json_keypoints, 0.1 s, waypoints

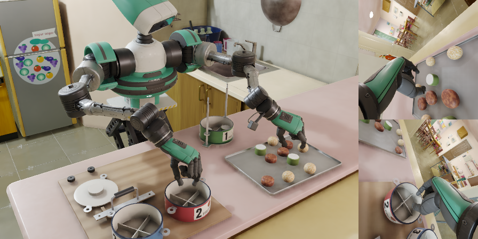R 693 -207 103, 18 -5 -98, 65 75 8, 12, tips 15 27 125, 15 66 125, 6 43 74, -10 40 66, -22 39 60. L 685 233 77, -5 40 -92, -89 -43 -14, 26, tips 15 -18 124, 15 -76 125, 6 -43 74, -10 -40 66, -21 -39 59. Base. Camera 1362 -645 701, -76 47 -45, 53 85 -1
{"right": {"points": [671.7, -200.8, 220.7, 682.6, -219.1, 101.5, 703.8, -194.8, 104.1], "thumb": [14.7, 27.3, 124.7], "index": [15.2, 65.9, 125.2], "middle": [6.1, 43.3, 74.1], "ring": [-10.1, 39.9, 66.0], "little": [-21.6, 39.0, 59.8]}, "left": {"points": [691.6, 184.9, 187.3, 664.6, 222.9, 74.4, 705.4, 242.8, 80.6], "thumb": [14.8, -18.5, 124.5], "index": [14.7, -75.5, 125.5], "middle": [6.3, -43.1, 73.8], "ring": [-9.9, -40.1, 65.6], "little": [-21.1, -39.1, 59.2]}, "base": [0.0, 0.0, 0.000]}

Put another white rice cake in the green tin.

{"right": {"points": [671.4, -200.5, 220.6, 682.2, -218.8, 101.4, 703.4, -194.5, 104.0], "thumb": [14.8, 27.4, 124.7], "index": [15.9, 65.9, 125.0], "middle": [6.0, 43.4, 74.7], "ring": [-10.2, 40.0, 66.5], "little": [-21.1, 39.0, 60.2]}, "left": {"points": [695.7, 185.7, 183.6, 669.6, 224.1, 70.6, 710.4, 244.1, 77.3], "thumb": [14.9, -18.9, 124.5], "index": [14.8, -75.0, 125.5], "middle": [6.3, -43.2, 74.0], "ring": [-10.0, -40.1, 64.9], "little": [-21.0, -39.1, 58.8]}, "base": [-0.4, -0.7, 0.000]}
